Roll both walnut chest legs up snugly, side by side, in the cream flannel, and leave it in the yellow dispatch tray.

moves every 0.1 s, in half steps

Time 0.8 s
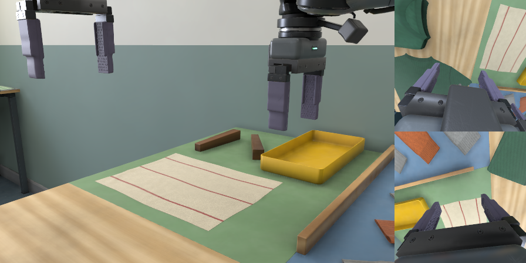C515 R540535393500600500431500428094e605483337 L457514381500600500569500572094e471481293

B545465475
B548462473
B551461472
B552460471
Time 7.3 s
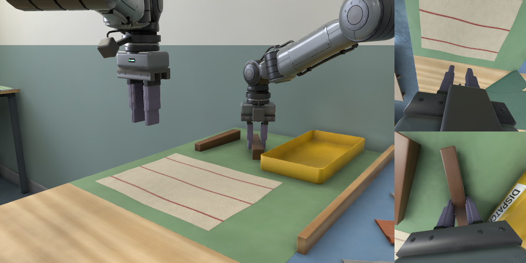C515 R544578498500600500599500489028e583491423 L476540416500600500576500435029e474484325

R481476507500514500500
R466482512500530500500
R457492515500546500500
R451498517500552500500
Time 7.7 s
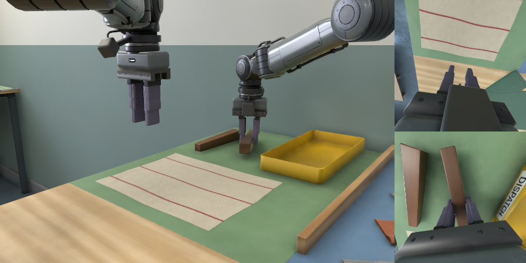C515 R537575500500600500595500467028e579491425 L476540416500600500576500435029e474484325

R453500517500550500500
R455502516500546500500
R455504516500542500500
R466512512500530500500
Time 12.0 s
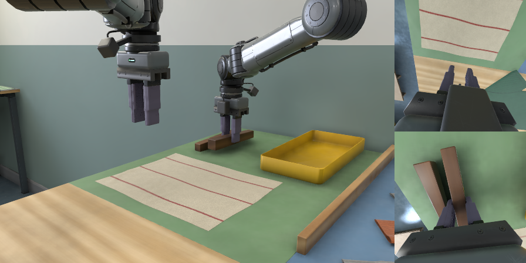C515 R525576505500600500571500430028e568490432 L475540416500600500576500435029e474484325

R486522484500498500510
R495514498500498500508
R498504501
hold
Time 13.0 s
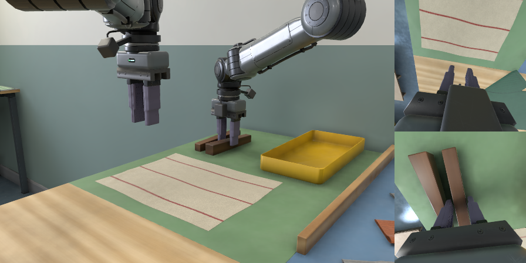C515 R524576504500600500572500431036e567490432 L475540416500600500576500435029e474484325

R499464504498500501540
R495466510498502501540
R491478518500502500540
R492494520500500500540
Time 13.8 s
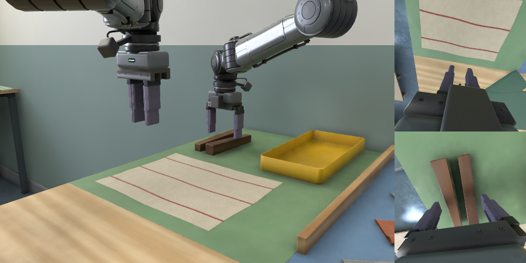C515 R521573510500600500571500430094e565489436 L476540416500600500576500435029e474484325

R500538500500500500460
R497532499500500500460
R500518500500500500460
R500506500
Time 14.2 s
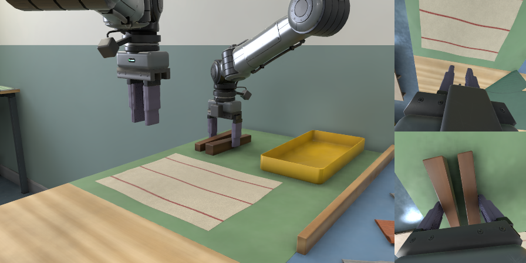C515 R521579510500600500571500430075e562488439 L476540416500600500576500435029e474484325

R500500500500500500460
R500500500500500500460
R500500500502500499460
R500500500502500499460
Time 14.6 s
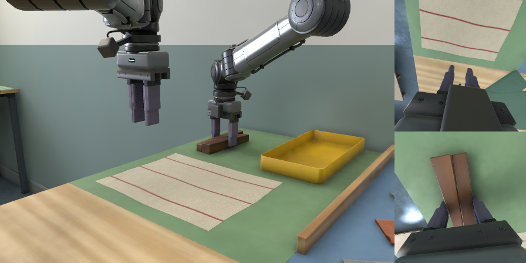C515 R521579510500600500572500430056e563488438 L476540416500600500576500435029e474484325

R500500500500500500460
hold
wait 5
R497486492 L503502497
R494474483 L507506491
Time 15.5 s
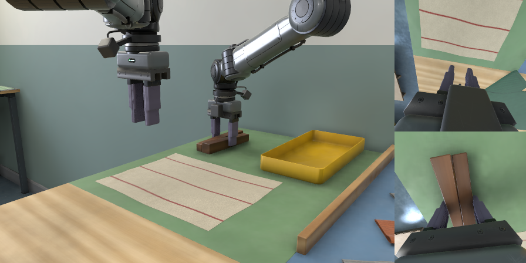C515 R521578510500600500572500430055e563488437 L476540416500600500576500435029e474484325

R490468461 L513510483
R483468440500498500500 L518514474
R478476421500496500500 L526518465
R476486409500496500500 L533522461
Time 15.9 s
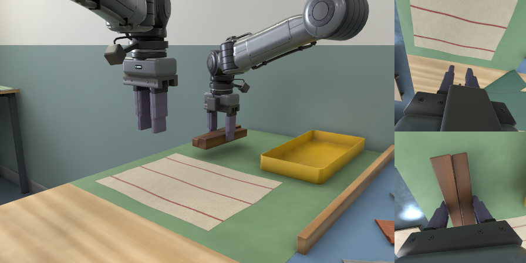C515 R518571497500600500573500431055e568490427 L480543410500600500576500435029e469481320

R475492405498494501500 L534524458499502498500
R473494406498494501500 L534524458
R475496405 L534524458500500500500
R475498405500498500500 L532524459
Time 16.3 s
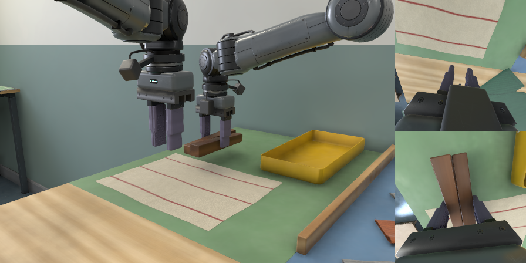C515 R512570476500600500575500434055e575491417 L488549401500600500575500434029e458478316

R473500406e517498471 L534524458
R475504407e512498474 L536524458
R475506405e512498479 L534524458
R475508407e507498483 L533524461
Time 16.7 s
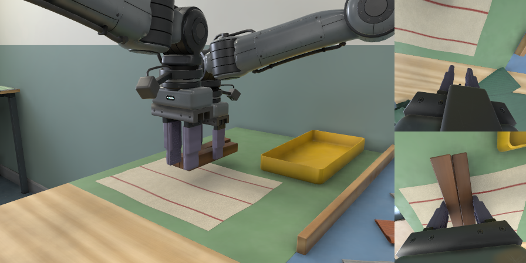C515 R506571454500600500575500434055e579490412 L495554391500600500575500434029e445476320

R476510409e500498483 L528520467
R476510415e496498482 L522516473
R482508436 L514510480
R490506459 L508506487
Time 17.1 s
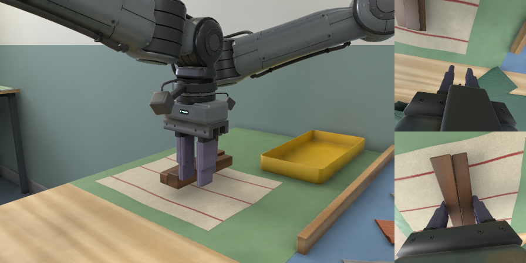C515 R501573436500600500575500434055e579490408 L500558385500600500575500434029e438475325

R496502482
hold
L503500501
R498498501
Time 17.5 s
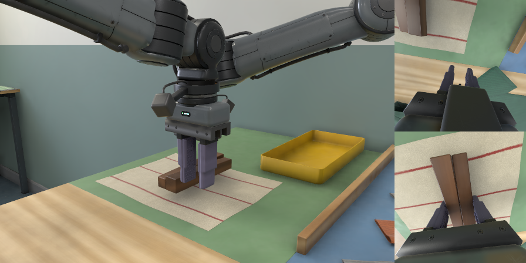C515 R500573434500600500575500434055e579490407 L500558384500600500575500434029e438475325

L500500500
hold
R500508500
R501518502
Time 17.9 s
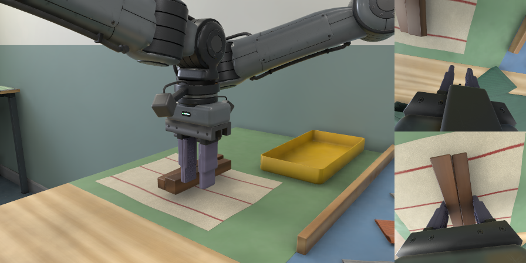C515 R500575434500600500575500434055e578489407 L500558384500600500575500434029e438475325

R500522500
R500520500500502500517
R502514499
hold
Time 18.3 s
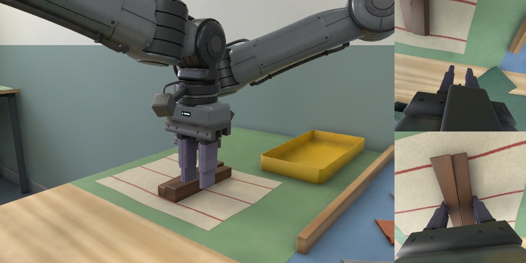C515 R500579434500600500575500433055e576489406 L500558384500600500575500434029e438475325

hold
hold
hold
hold
hold
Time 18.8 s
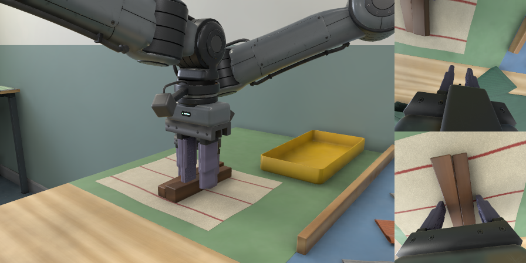C515 R500578434500600500575500433072e576489406 L500558384500600500575500434029e438475325

R500486500 L501502504
R503468501500500500460 L505506507
R515452501500500500460 L510512509
R535448496500500500460 L514518514500502500500
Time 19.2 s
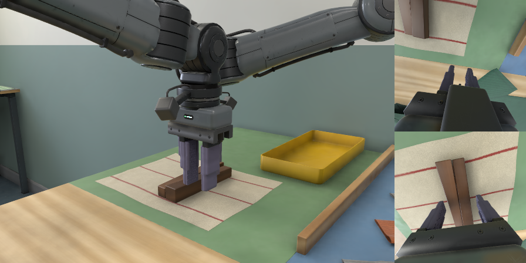C515 R503570434500600500574500433072e581490408 L502560386500600500575500434029e439477326

R563464493 L520524521
R590484489499500498463e581486482 L521528524
R602496487 L525530527
R600504488500500500500 L522530526
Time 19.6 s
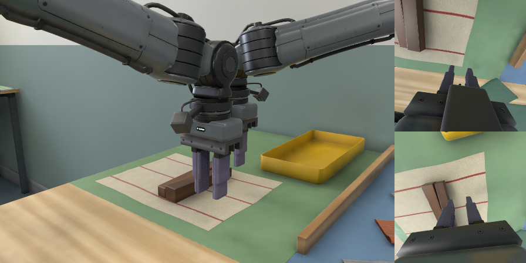C515 R522567431500600500575500433029e598487405 L507567391500600500575500434029e445481330

R599512491 L519524523
R590516489 L514518516
R565516492 L510514509
R541514496 L505508507
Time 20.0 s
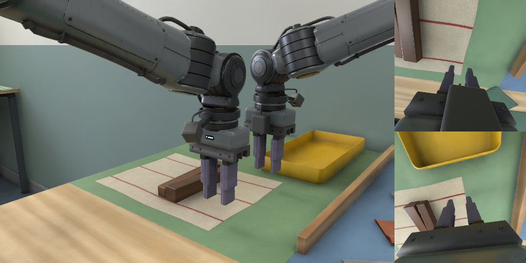C515 R539570430500600500575500434029e610479393 L510571395500600500575500434029e450484334

R518508498
hold
L502500499
hold
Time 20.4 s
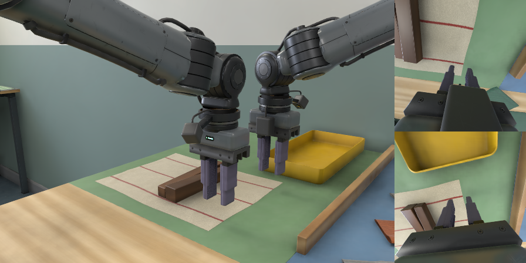C515 R541571429500600500575500433029e611478391 L510571395500600500575500434029e450484334

R501502502 L500502500
R497512503e487502494 L498512501
R494524502500498500500e480506492 L498524501
R494534502e477508495 L500534500500498500500
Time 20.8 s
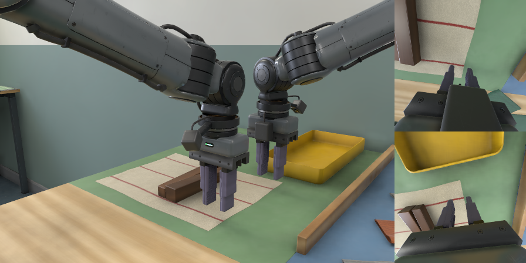C515 R540575430500600500575500434029e609478390 L509575395500600500575500434029e451484335

R497540503e477508495 L500538500
R499534503e482506498 L500532500
R498522501e487504498 L500524500
R500510500 L500512500
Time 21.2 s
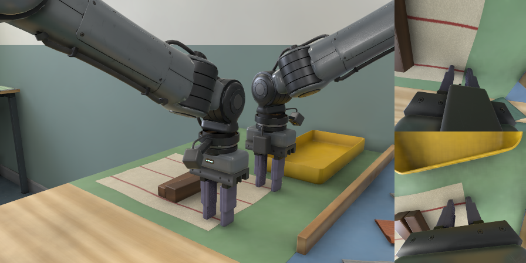C515 R539581430500600500575500434029e604480389 L510581395500600500575500434029e453485337

hold
R502504499500500500490 L499504498500500500471
R502504499500500500490
R501504497499500498490
R503504497499500498490
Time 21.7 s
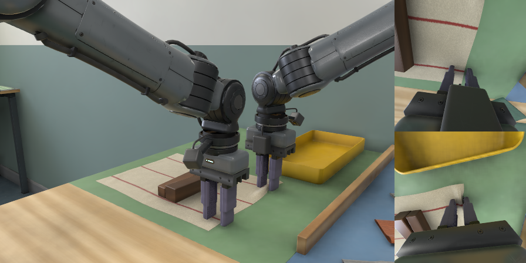C515 R539581431500600500575501434019e604480389 L509581395500600500576501434023e453485337

R503504497499498498491
R505504496497500499491
R505504496497500499492
R504504494499500498495
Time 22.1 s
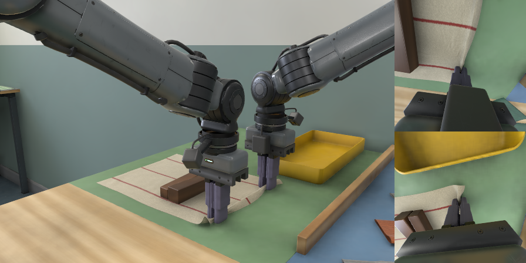C515 R539581431499600500575500434008e604480389 L509581395500600501576501434004e453485337

hold
hold
hold
hold
R505490496 L501490496497500499500
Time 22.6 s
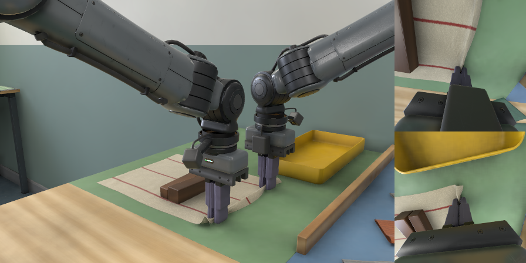C515 R539580431500600500575500434006e604480390 L509580395500600500575500434004e453485337

R503474497497498497500 L499472498496500495500
R494448506494498494500 L496446506494498494500
R483428517492500490500 L484428516493498492500
R471426527492500490500 L472426529492500490500
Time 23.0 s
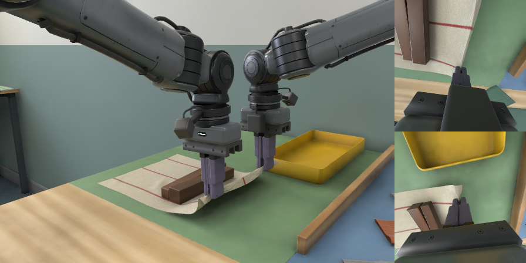C515 R537568433505600496576493435006e608481396 L507568398506600496576493435002e456484329

R461434533492500490500 L460432536492502490500
R450448543490500491500 L446446545491502493500
R442464552490500489500 L436464552491500493500
R435480555490502489500 L433482556490500491500
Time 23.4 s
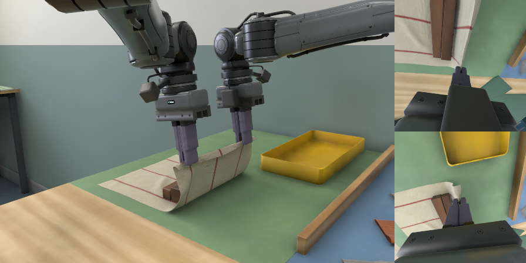C515 R525558443513599489575483436006e600488413 L495557408513599489574483435002e481483325

R435496555492502488500 L433498556490500491500
R440518551490502489500 L436518554490502489500
R445536547490502489500 L443536550490502489500
R460548536490500489500 L458548536490500489500
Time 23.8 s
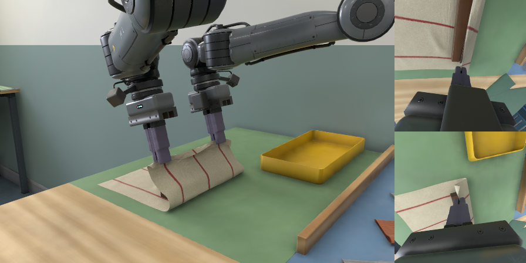C515 R513563454522596481572471437002e579491422 L482563419522596481572471437002e494487345

R474550522492500488500 L472550523490500489500
R487542511492500490500 L486542514490500491500
R494530506494500494511 L492532507494500494511
R498516501 L497518503
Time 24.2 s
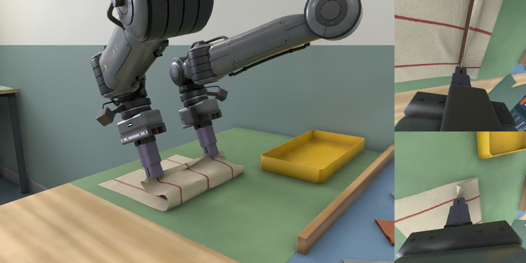C515 R510571456528593475569462439002e566490425 L479571422528593475569462439002e491489357

hold
hold
hold
hold
hold
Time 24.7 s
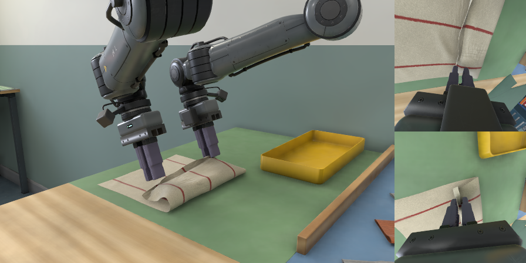C515 R510571456528593475570463439013e565490425 L479571422528593475569463439013e491489357

hold
R494488506503500503500 L494488506503500503500
R489478510506498506500 L489478510506498506500
R490484508 L492484507
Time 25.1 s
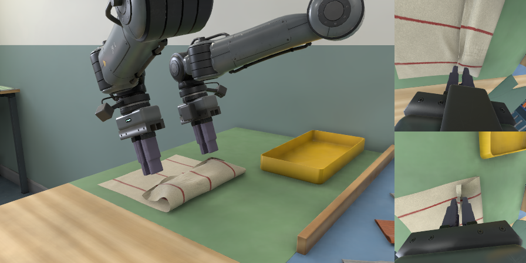C515 R508568457525594478571466438013e567490425 L477568423526594478571466438013e491489356

R497496503 L498496501501500502500
hold
Re508500493
R487500511505500507516 L487498511504500505516
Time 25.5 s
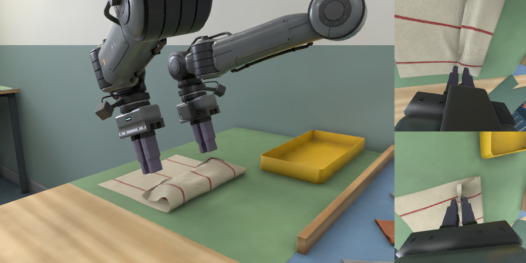C515 R508568458525594478571467438013e567490425 L477568423525594478571467438013e491489355

R466496531514500516500 L464496530514500514500
R443496548519500523500 L443498548521500522500
R431502556521500524500 L433502556521500524500
R428506561519500523500 L430506561519500523500
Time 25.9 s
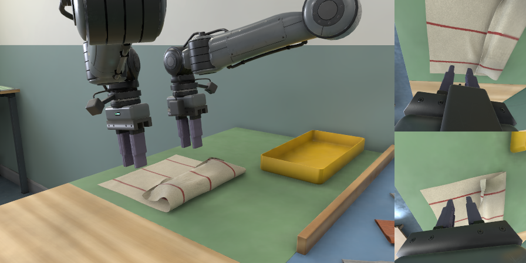C515 R495568469509599492575488435029e565490427 L464568434509599492575488435029e479490354

R427508562516500520500 L429508563516500520500
R438510554511500513500 L438510554513500512500
R458510536507500508500 L458510536506500506500
R479508518 L480508516
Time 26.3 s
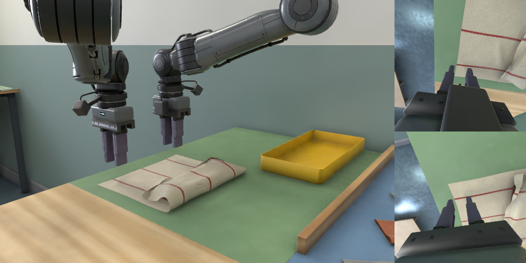C515 R483570479500600500576500434029e556487432 L453570444500600499575499434029e467491359

L496504506
L501502502502500499500
L500500500
L499500498
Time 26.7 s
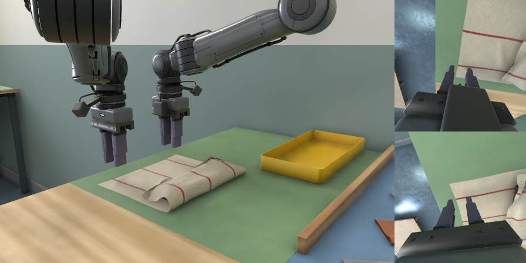C515 R483571479500600500575500434029e555487433 L453571445500600500575500434029e466490360

R498506501500498500500 L499506496500498500500
R493518498500496500500 L499518492500496500500
R488530496500494500500 L500530487500494500500e500500494
R490538495500494500500 L499538490501494502500e497500499
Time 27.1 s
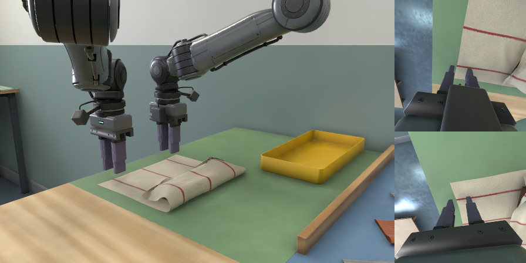C515 R481576479500600500578500437029e553486434 L452576443500600500578500437029e466490359

R495536498500496500500 L500536494
R498528501 L499528498500498500500
R498518501 L500518500
hold
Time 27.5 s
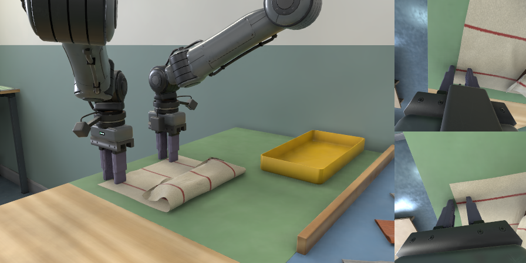C515 R480581479500600500578500438029e549484436 L452581442500600500578500438029e465490360

L501504497
R503504497500500500471 L501504497500500500471
hold
hold
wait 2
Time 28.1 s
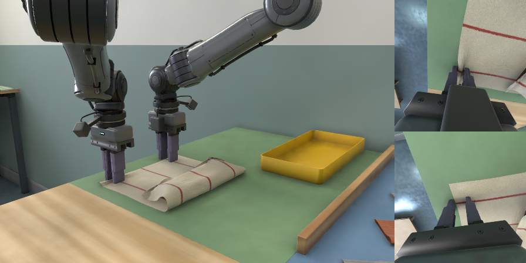C515 R481581479500600499578499438020e549484436 L452581442500600500578500438010e465490361

hold
hold
hold
hold
hold
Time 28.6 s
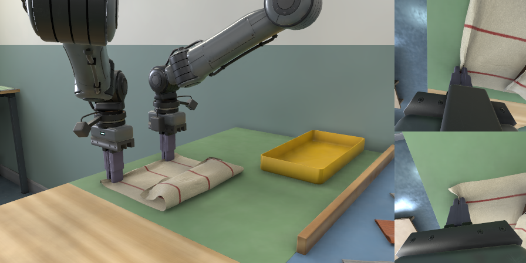C515 R481581478500600499578500438002e549484436 L452581442500600500578500438006e465490360

R502488499503500501500 L499488498501500502500
R504468499503500503500 L501468497503500503500
R509442495504498505500 L508442493504498505500
R515420488505498507500 L514420486505498507500
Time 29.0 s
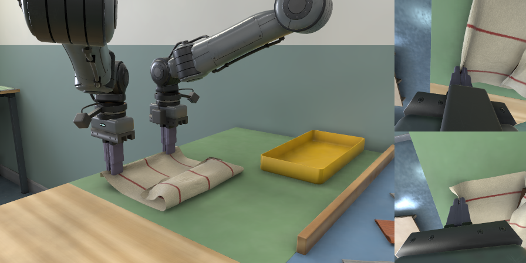C515 R481573478498600502579503438002e555487433 L453573442498600502579503438006e466490356

R525412481505500507500 L525414481505500507500
R535414473505500507500 L533416473505500507500
R545424465506500506500 L545424465505500507500
R555436457506500506500 L553436458505500507500
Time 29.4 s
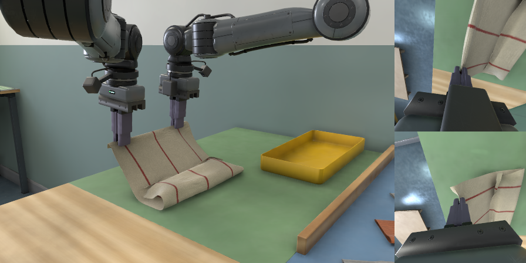C515 R489555472492599506579510439002e572490426 L460555436492600506578510439006e466489343

R565450449505500507500 L561450451505500507500
R568460446505502507500 L567460449505502507500
R571472443505502507500 L572472445506502506500
R575484444505500507500 L574484444506500506500
